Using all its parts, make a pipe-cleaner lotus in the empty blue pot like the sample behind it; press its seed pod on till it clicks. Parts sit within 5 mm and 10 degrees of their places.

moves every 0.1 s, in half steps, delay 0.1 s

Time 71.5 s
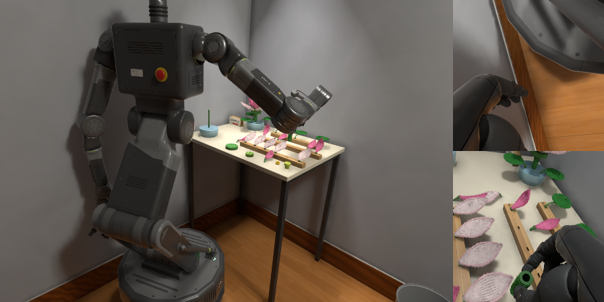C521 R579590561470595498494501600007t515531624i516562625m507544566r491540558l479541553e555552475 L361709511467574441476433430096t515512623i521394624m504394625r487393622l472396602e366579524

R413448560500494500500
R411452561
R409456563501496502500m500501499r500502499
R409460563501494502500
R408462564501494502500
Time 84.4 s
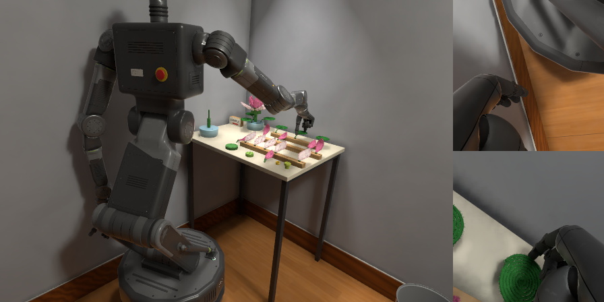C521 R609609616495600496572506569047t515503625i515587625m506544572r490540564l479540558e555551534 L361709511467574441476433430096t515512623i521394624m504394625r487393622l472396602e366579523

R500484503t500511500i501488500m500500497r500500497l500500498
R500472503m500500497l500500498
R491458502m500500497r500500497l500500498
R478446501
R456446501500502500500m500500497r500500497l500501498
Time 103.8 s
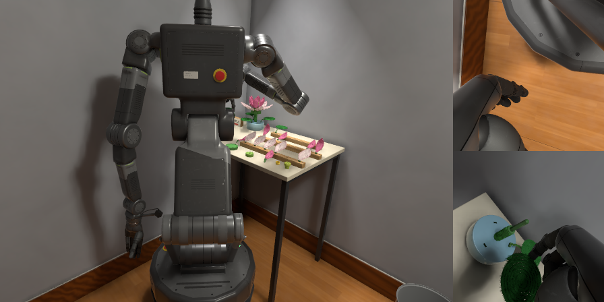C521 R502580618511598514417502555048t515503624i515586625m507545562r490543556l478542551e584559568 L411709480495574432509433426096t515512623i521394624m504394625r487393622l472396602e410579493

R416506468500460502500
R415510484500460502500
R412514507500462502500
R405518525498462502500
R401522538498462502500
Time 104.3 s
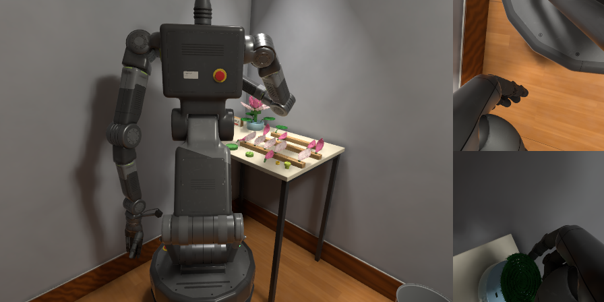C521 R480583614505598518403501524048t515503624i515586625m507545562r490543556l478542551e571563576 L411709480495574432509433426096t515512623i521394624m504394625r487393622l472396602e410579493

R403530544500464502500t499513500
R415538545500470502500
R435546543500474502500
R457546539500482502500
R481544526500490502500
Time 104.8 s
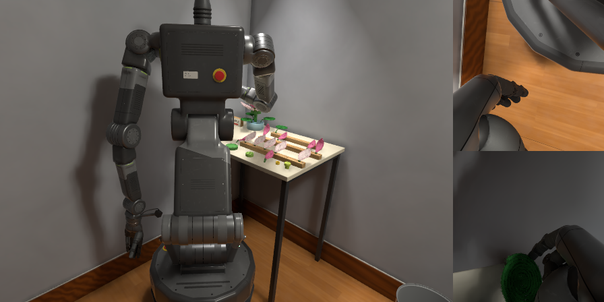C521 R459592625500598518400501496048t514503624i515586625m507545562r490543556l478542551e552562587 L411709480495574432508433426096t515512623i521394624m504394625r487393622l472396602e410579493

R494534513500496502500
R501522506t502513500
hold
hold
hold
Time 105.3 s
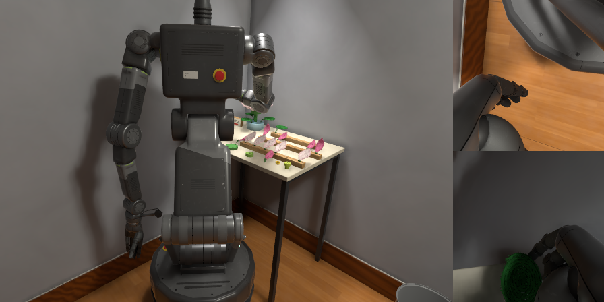C521 R457598627498598518400500493048t515503624i515586625m507545562r490543556l478542551e548563587 L411709480495574432509433426096t515512623i521394624m504394625r487393622l472396602e410579493

hold
hold
R505500503
R507500503
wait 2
R500500502
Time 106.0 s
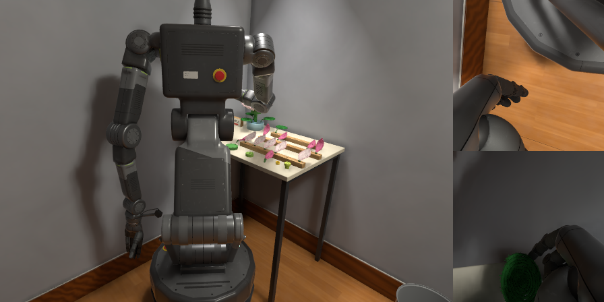C521 R458598627498598518400500493048t515503624i515586625m507545562r490543556l478542551e549563587 L411709480495574432508433426096t515512623i521394624m504394625r487393622l472396602e410579493

hold
hold
R503504506498500500500
R504506507498498500500
R504510507
R503512504
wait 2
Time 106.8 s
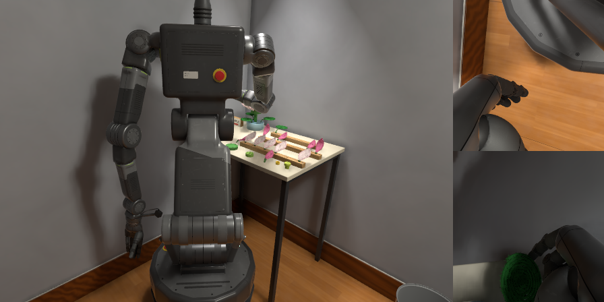C521 R458600628498598517400500492048t515503624i515586625m507545562r490543556l478542551e549563587 L411709480495574432508433426096t515512623i521394624m504394625r487393622l472396602e410579493

hold
R500506502
R500512502500500498500
R498514502
R498510502500500498500
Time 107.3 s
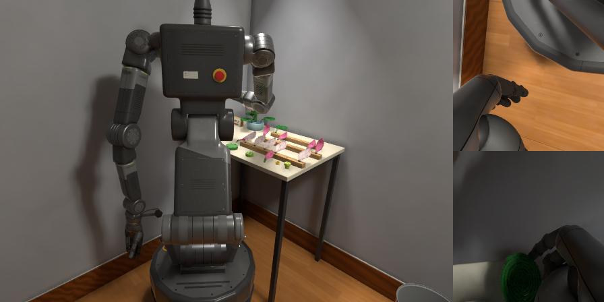C521 R458602628499599517400500492047t515503624i515586625m507545562r490543556l478542551e549563586 L411709480495574432508433426096t515512623i521394624m504394625r487393622l472396602e410579493

R500506502500500498500
R500502502
hold
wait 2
Rt500506500i501494500
Rt499500500i500499500
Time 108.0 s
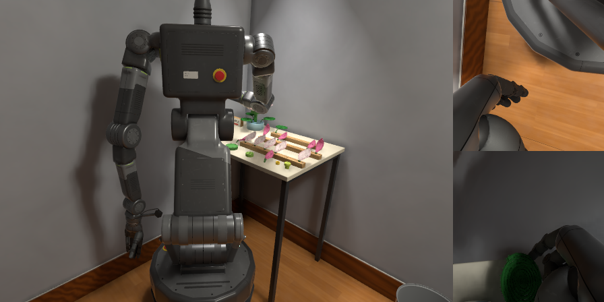C521 R458603628500599517400501492048t515503624i515586625m507545562r490543556l478542551e548563586 L411709480495574432508433426096t515512623i521394624m504394625r487393622l472396602e410579493

Rt500499500i500501500
Rt500499500i500502500
Rt501498500i500502500
Rt500497500i500503500
Rt500496500i500506500m500499504r500498504l500499503
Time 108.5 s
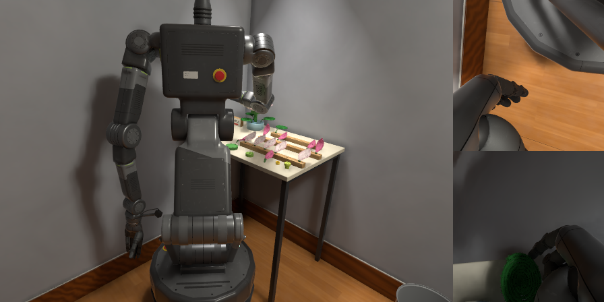C521 R458603628500599517400501492052t515500624i515589625m507545562r490543556l478542551e548563586 L411709480495574432508433426096t515512623i521394624m504394625r487393622l472396602e410579493

Rt500498500m500499506r500499503
Rt500500501m500501507r500498507l501498506
Rt500501500m500500506r500500504l501499503
R502490500t500501500m500500506r500500504l501498504
R502474498r500500502l501499503
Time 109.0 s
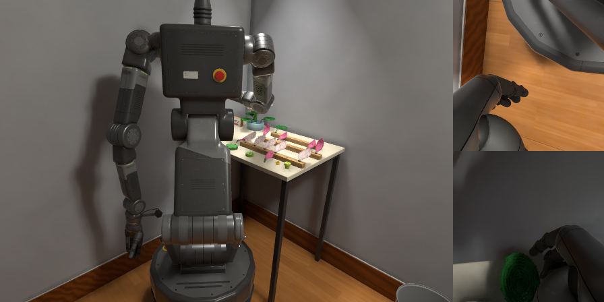C521 R458603628500599517400501492056t515498624i515595625m507544571r490541562l479540556e548563586 L411709480495574432508433426096t515512623i521394624m504394625r487393622l472396602e410579493

R508462490r500500502
R518462480r500500502l500500502
R539464472r500500502
R563460467r500499501
R582460472498502500500r500499501
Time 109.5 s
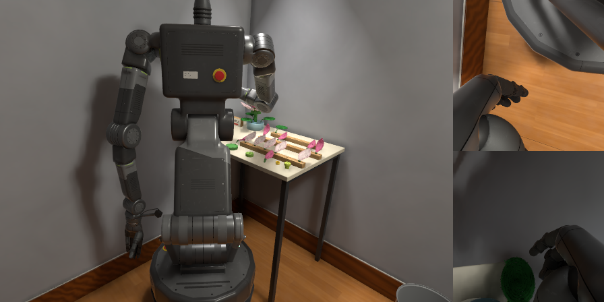C521 R463594623500598517400501492056t515499624i515595625m507544574r490541565l479539559e553562586 L411709480495574432508433426096t515512623i521394624m504394625r487393622l472396602e410579493

R596464479498504500500
R604472488498506500500
R607478495498508500500
R609480503498508500500
R609486507498510500500
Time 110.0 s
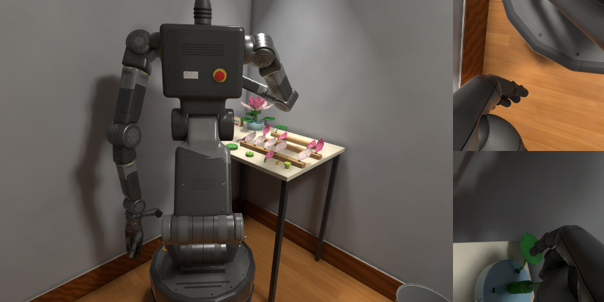C521 R488586618500599517400500497056t515499624i515595625m507544574r490541566l479539559e574558579 L411709480495574432509433426096t515512623i521394624m504394625r487393622l472396602e410579493

R611490513498510500500e578466450
R609494515498510500500
R608496520498510500500
R606500520498510500500
R609502523496510501500
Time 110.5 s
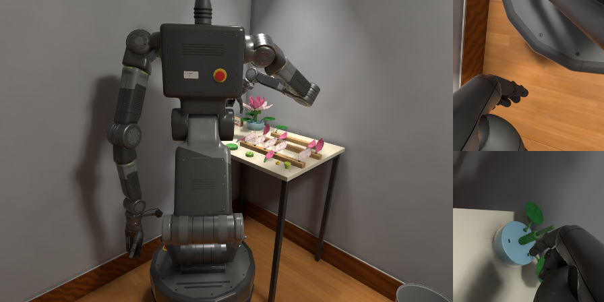C521 R515584621500599516400499506056t515499624i515595625m507544574r490541566l479539559e594549566 L411709480495574432509433426096t515512623i521394624m504394625r487393622l472396602e410579493

R607504526498512500500
R605504526498512500500
R603508527498510500500
R603510527498510500500
R603512529498510500500
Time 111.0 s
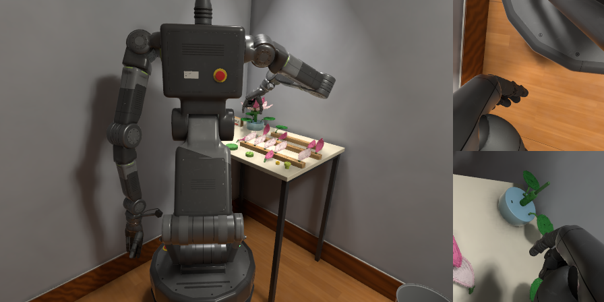C521 R543586627500599514401498515056t515499624i515595625m507544574r490541566l479539559e606538556 L411709480495574432509433426096t515512623i521394624m504394625r487393622l472396602e410579493

R603512529498510500500
R601516529498510500500
R601520529500510500500
R601524527500510500500
R592524525500508500500
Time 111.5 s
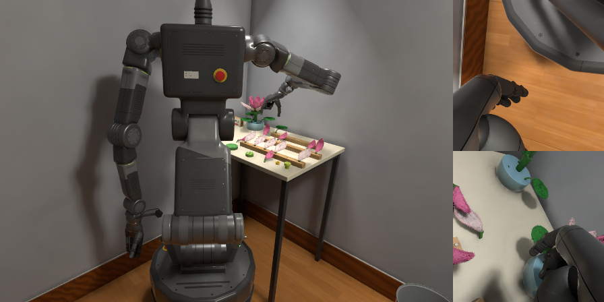C521 R569590634500599513403497524056t515499624i515595625m507544574r490541566l479539559e609533551 L411709480495574432509433426096t515512623i521394624m504394625r487393622l472396602e410579493

R582528521498506498500
R560528515
R536528509500502498500
R517522505
hold
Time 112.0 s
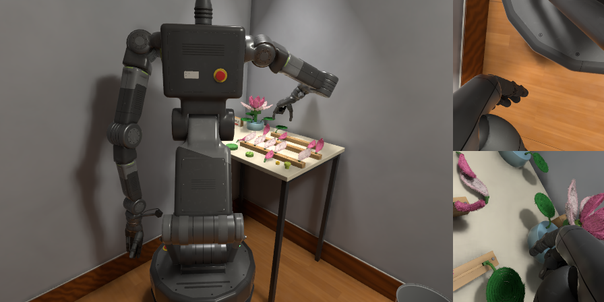C521 R586597637501599513404497527056t515499624i515595625m507544574r490541566l479539559e608536553 L411709480495574432509433426096t515512623i521394624m504394625r487393622l472396602e410579493

R500502502
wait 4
R496498503
R494496501
hold
hold
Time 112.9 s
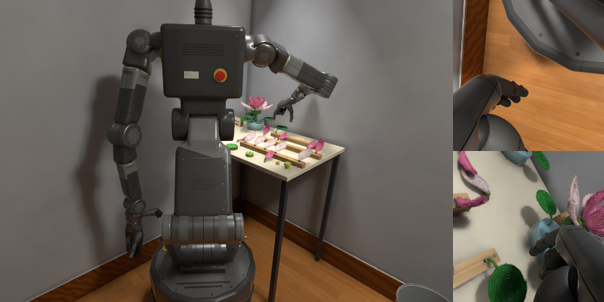C521 R586598637501599513404498527056t515499624i515595625m507544574r490541566l479539559e607537553 L411709480495574432509433426096t515512623i521394624m504394625r487393622l472396602e410579493

R498500502
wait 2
R499510504
R499524506500502500500
R498540511
R498544511
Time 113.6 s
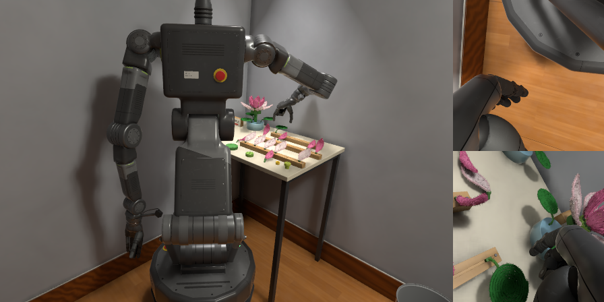C521 R586600638501599513404498528056t515499624i515595625m507544574r490541566l479539559e606538554 L411709480495574432509433426096t515512623i521394624m504394625r487393622l472396602e410579493

R498540509500500502500
R499532506
R499518504
hold
hold
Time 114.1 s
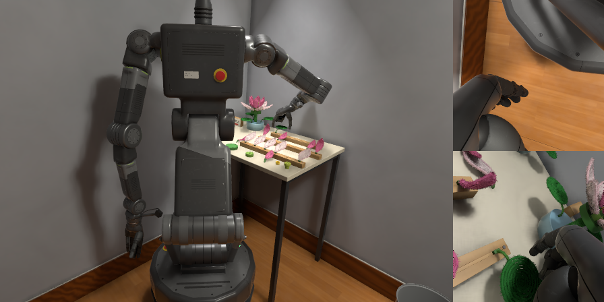C521 R586609639500599513404496528056t515499624i515595625m507544574r490541566l479539559e603544557 L411709480495574432509433426096t515512623i521394624m504394625r487393622l472396602e410579493

hold
Rt500506500i500495500
hold
Rt500506500i500495500
Rt500502500i500495500
Rt500502500i500498500
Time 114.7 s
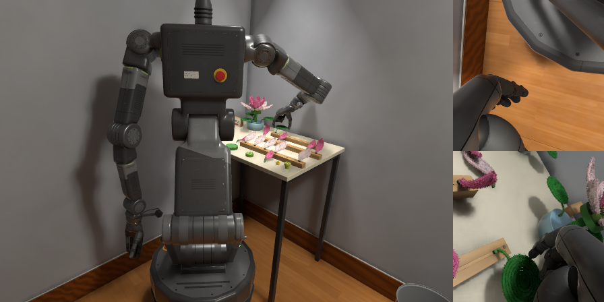C521 R586609639500599513404497528049t515503624i515590625m507544574r490541566l479539559e603543557 L411709480495574432509433426096t515512623i521394624m504394625r487393622l472396602e410579493

Rt501508501i501493501m500500499r500500499l500500499
Rt501515500i501488500m500500497r500500497l501500497
Rt501517500i501485500
R498498502m500500497r500500497l501501497
R498494502i501485500m500500497r500500497l501501497
R498484502m500500497
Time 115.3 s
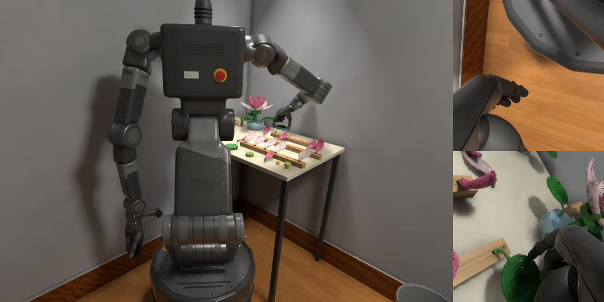C521 R586609639500599513404497528046t515505624i515588626m507544571r490541563l479539557e603543557 L411709480495574432509433426096t515512623i521394624m504394625r487393622l472396602e410579493

R498470502m500500497r500500497l500500498
R490452500m500500497r500500497l500500498
R475430499e524462487
R456416494m500500497r500501497l500501498
R434420486500504500500
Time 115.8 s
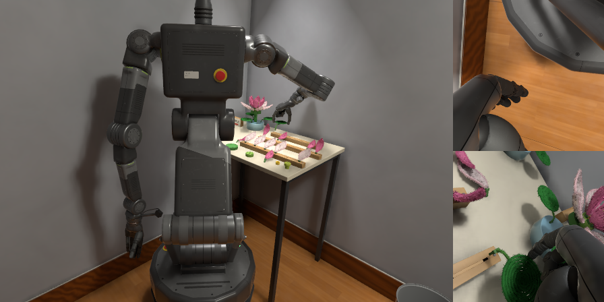C521 R584600639500599513404497528046t515505624i515588626m507544566r490540559l479540553e606539555 L411709480495574432509433426096t515512623i521394624m504394625r487393622l472396602e410579493

R416434476500510500500
R404450468500520500500m500501498r499501499l500501499
R399466465500530500500
R395478464500536500500
R399488473500538500500
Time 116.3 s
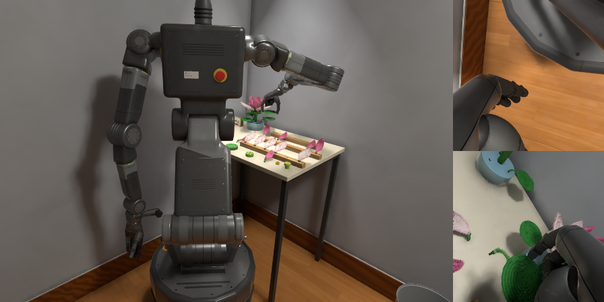C521 R564585633503599513409498540047t515505624i515588626m507545563r490542556l478541551e612528549 L411709480495574432509433426096t515512623i521394624m504394625r487393622l472396602e410579493

R409496493500538500500
R417502512500538500500
R417508524500540500500
R408514520500540500500
R399518506502540498500
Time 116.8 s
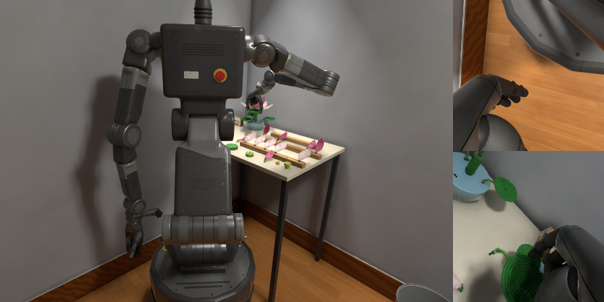C521 R542584631508599511426498568047t515505624i515588626m507545563r490542556l478541551e607537553 L411709480495574432509433426096t515512623i521394624m504394625r487393622l472396602e410579493

R397522484502538498500
R403526464502534498500
R419532459500530498500
R441534469500524498500
R464536491500520498500
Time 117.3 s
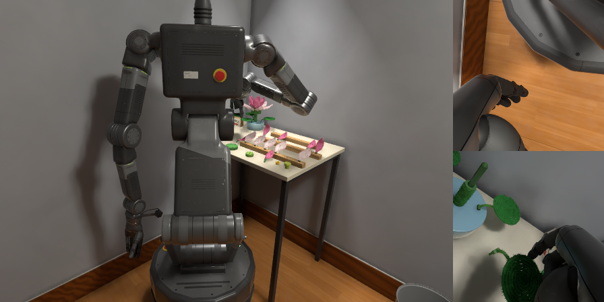C521 R518590626512599509451498587047t515505624i515588626m507545563r490542556l478541551e589560560 L411709480495574432509433426096t515512623i521394624m504394625r487393622l472396602e410579493

R487538517500518498500
R505532538500514498500
R517524544
R517512535502502500500
R510506520
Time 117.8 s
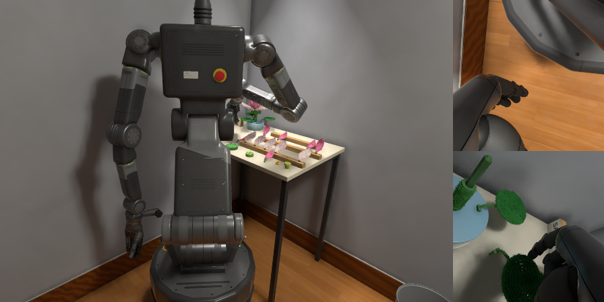C521 R515599630514599506463499593047t515505624i515588626m507545563r490542556l478541551e581566560 L411709480495574432509433426096t515512623i521394624m504394625r487393622l472396602e410579493

hold
hold
hold
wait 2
R500502500
hold
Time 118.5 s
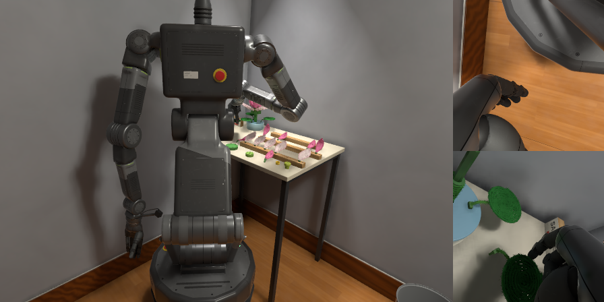C521 R516599632514599507463498593047t515505624i515588626m507545563r490542556l478541551e581565561 L411709480495574432509433426096t515512623i521394624m504394625r487393622l472396602e410579493

hold
hold
B500502497
B498508487
B496517471
R496498501 B493526455
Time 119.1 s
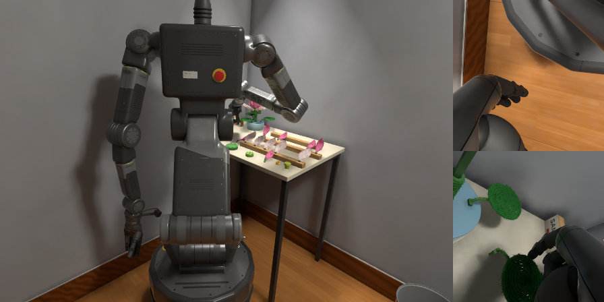C521 R518600631514599507465498594047t515505624i515588626m507545563r490542556l478541551e580566559 L409708481493573432507433426096t515512623i521394624m504394625r487393622l472396602e408579493

Rt502516500r500501499 B492534441
B491540432
B491544426
B490545425
R502500504 B491542428
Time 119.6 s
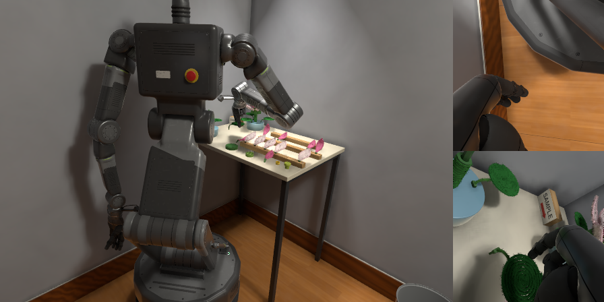C521 R521600615516599504487498599046t516505625i515588626m507545563r490543556l478541551e568566533 L382709494479574436490433426096t515512623i521394624m504394625r487393622l472396602e386579504

B492537436
B493531447
B494524458
B497514475
hold
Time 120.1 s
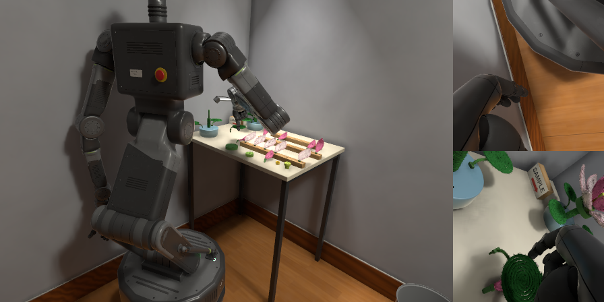C521 R521599601516599500507498600046t516505625i515588626m507545563r490543556l478541551e550565509 L361709509467574441476433430096t515512623i521394624m504394625r487393622l472396602e366579520

hold
hold
hold
hold
hold
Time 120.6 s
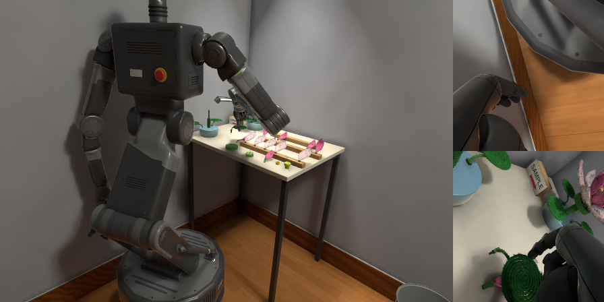C521 R522600601516599500507498600046t516505625i515588626m507545563r490543556l478541551e549565508 L361708510466574441476433430096t515512623i521394624m504394625r487393622l472396602e365579522

hold
hold
hold
R485496506500504500500
R467490512500510500500
R446484521500516500500
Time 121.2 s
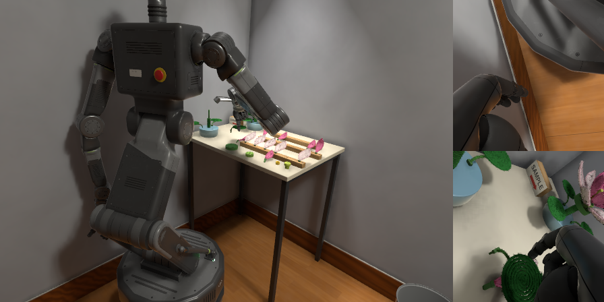C521 R521599601516599500508498600046t516505625i515588626m507545563r490543556l478541551e548566508 L361709510466574441476433430096t515512623i521394624m504394625r487393622l472396602e365579522

R435480527499524498500
R427476530499528498500
R424476529499532498500
R428478527499530498500t500515500
R432486526497526500500
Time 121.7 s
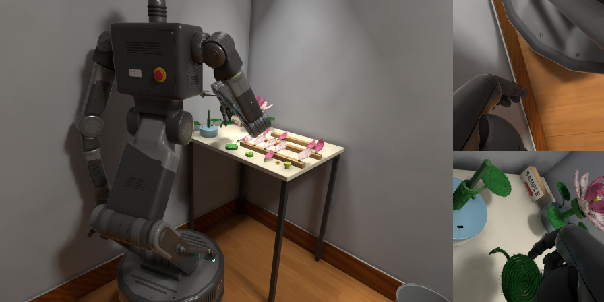C521 R505595607516599497529499596046t516505625i515588626m507545563r490543556l478541551e532573524 L361709510466574441476433430096t515512623i521394624m504394625r487393622l472396602e365579522

R446498521497520500500
R462510516499514498500
R482522509e482502509
R494528505500504500500e496502498
R501520502
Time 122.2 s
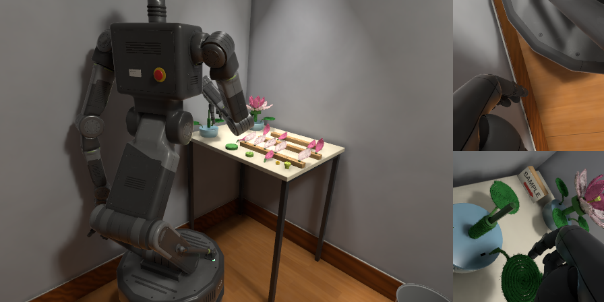C521 R492595611516598493543499590047t515505625i515588626m507545563r490543556l478541551e519576534 L361709510466574441475433430096t515512623i521394624m504394625r487393622l472396602e365579522

hold
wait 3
R503500500
R504500499
hold
hold
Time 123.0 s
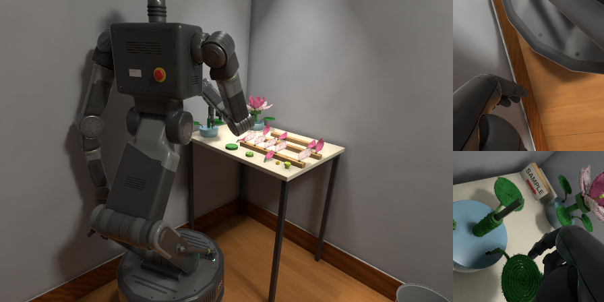C521 R492597611516598493544499590047t515505625i515588626m507545563r490543556l478541551e519576533 L361709510466574441475433430096t515512623i521394624m504394625r487393622l472396602e365579522

hold
R500506503501504502500
R500512503502508503500
R500512503501508502500
R502510503
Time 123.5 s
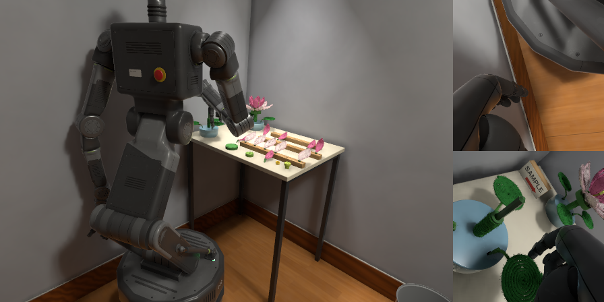C521 R492599611515599493547499588047t515505625i515588626m507545563r490543556l478541551e518576533 L361709510466574441475433430096t515512623i521394624m504394625r487393622l472396602e365579522

hold
R503506500
R502504499
hold
R500502500
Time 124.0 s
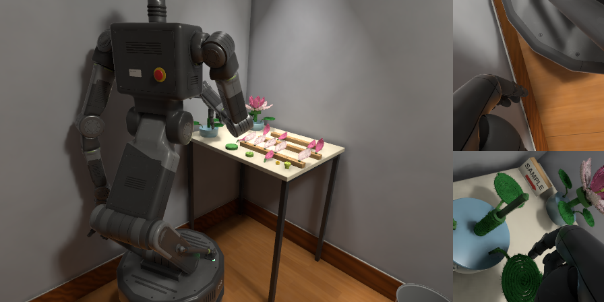C521 R492600611515599493548499588047t515505625i515588626m507545563r490543556l478541551e518577532 L361709510466574441475433430096t515512623i521394624m504394625r487393622l472396602e365579522

R501504502
hold
hold
hold
R503504500501500502500
R503508500
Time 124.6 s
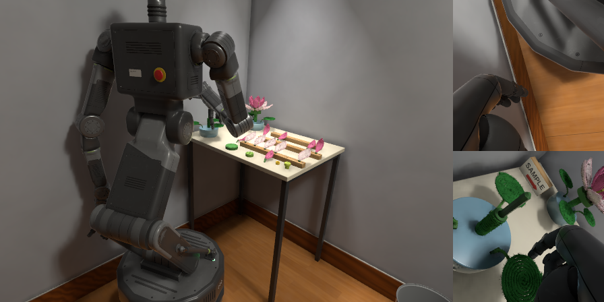C521 R492601611515599493548499588047t515505625i515588626m507545563r490543556l478541551e518577532 L361709510466574441475433430096t515512623i521394624m504394625r487393622l472396602e365579522

R503512500502500503500
R501510502
hold
hold
R501500502
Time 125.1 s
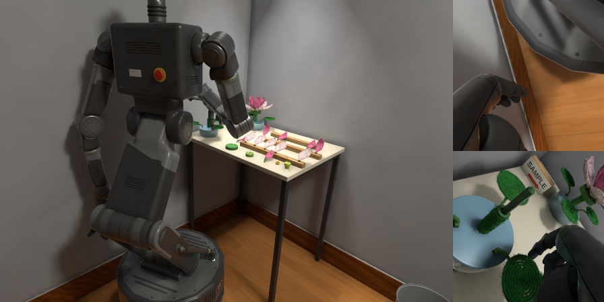C521 R492603611513599494548499588047t515505625i515588626m507545563r490543556l478541551e518577530 L361709510466574441475433430096t515512623i521394624m504394625r487393622l472396602e365579522

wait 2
Rt501508500i500492500
Rt501500500i500499500
Rt500499500i500501500
Rt500499500i500502500
Rt500499500i500502500
Rt500499500
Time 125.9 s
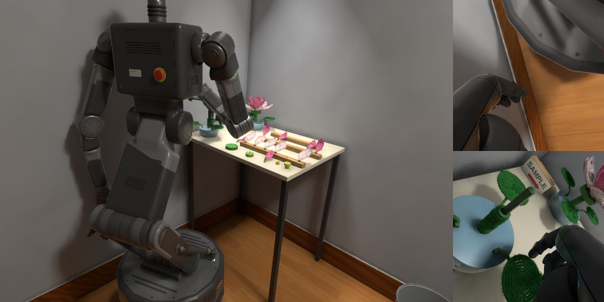C521 R492603611513599494548499588050t515503625i515591625m507545563r490543556l478541551e518577530 L361709510466574441475433430096t515512623i521394624m504394625r487393622l472396602e365579522

R501490502
R500474503i500501500m500499502r500499501l500499501
R502462499501498502500t500499500m500499505r500499504l500499503
R508462491501496502500i500501500m500498507
R523470478502490503500t500499500m500499507r500499507l501499506
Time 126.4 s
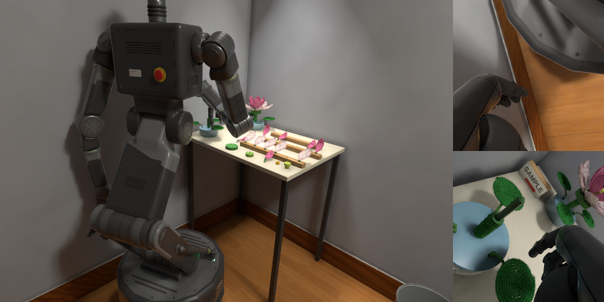C521 R492598611513599495547498588051t515502625i515592625m507544566r490542558l478541553e518577531 L361709510466574441475433430096t515512623i521394624m504394625r487393622l472396602e365579522

R535478464503482508500t500499500m500500506l500500504
R541490451504474512500m500500504r500500504l500500503
R543498447504470515500m500500503r500500502l500500502e579488418
R543504447504468515500r500500502
R541508449502466516500
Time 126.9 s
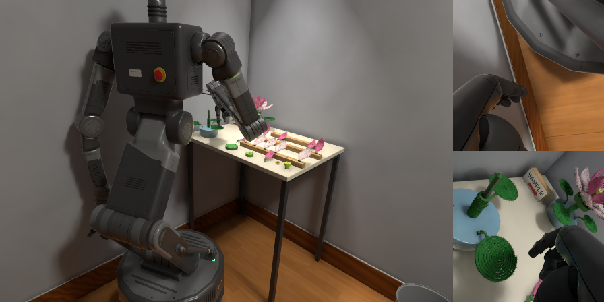C521 R500595601505600500530498595052t515501625i515592625m507543574r490541564l478540558e531576519 L361709510466574441475433430096t515512623i521394624m504394625r487393622l472396602e365579522

R537512450502466516500
R537514452502468516500r500499501l501499501
R538518451499468516500
R538522451499468516500
R535526454499468516500
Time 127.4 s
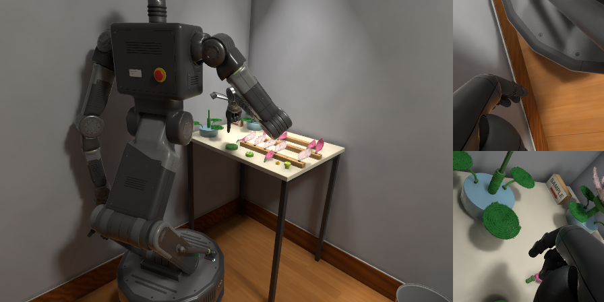C521 R509598587492600501501499600052t515501625i515592625m507543574r490540566l479539559e549566497 L361709510466574441476433430096t515512623i521394624m504394625r487393622l472396602e365579522

R531532459498472514500
R523534470497480510500
R513536480498488507500
R504528492498494504500
hold
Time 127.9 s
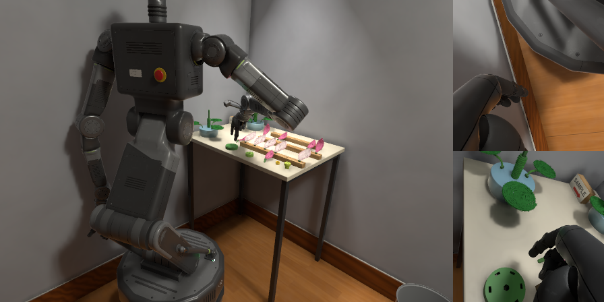C521 R515606579483599497482500598052t515501625i515592625m507543574r490540566l479539559e559553486 L361709510466574441476433430096t515512623i521394624m504394625r487393622l472396602e365579522

R500504503
hold
R498500501500500500500
hold
Re486514491
Re468534484
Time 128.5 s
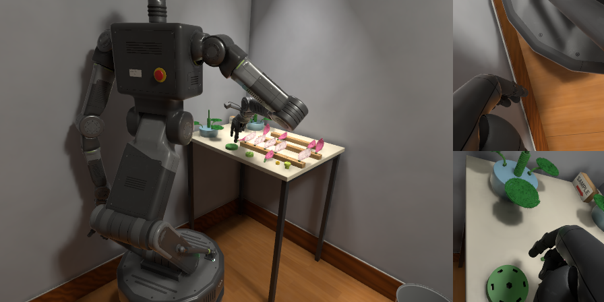C521 R514608578483598497482500598052t515501625i515592625m507543574r490540566l479539559e559553485 L361709510466574441476433430096t515512623i521394624m504394625r487393622l472396602e365579522

R500500503e454546482
Re447550483
Re442550486
Re449542489
hold
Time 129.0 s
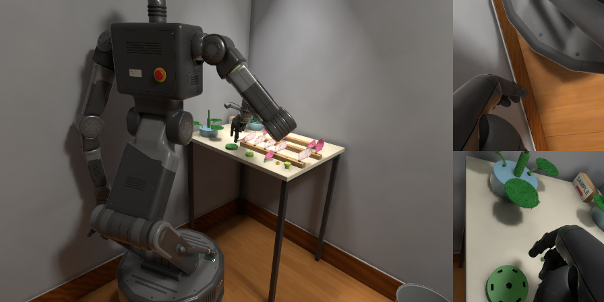C521 R514608579482598497482500598052t515501625i515592625m507543574r490540566l479539559e548564482 L361709510466574441476433430096t515512623i521394624m504394625r487393622l472396602e365579522

hold
hold
hold
R498512501
R494526502
R491538502
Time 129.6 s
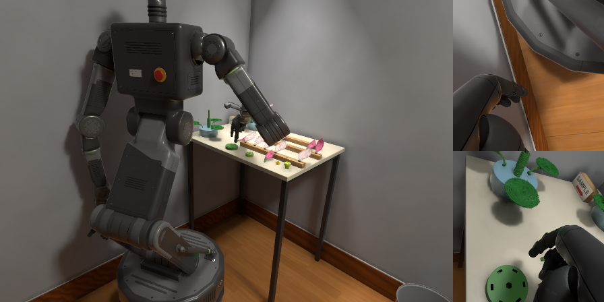C521 R514608579483598497482500598052t515501625i515592625m507543574r490540566l479539559e544567481 L361709510466574441476433430096t515512623i521394624m504394625r487393622l472396602e365579522

R491542502
R493540500
R494532499
hold
hold
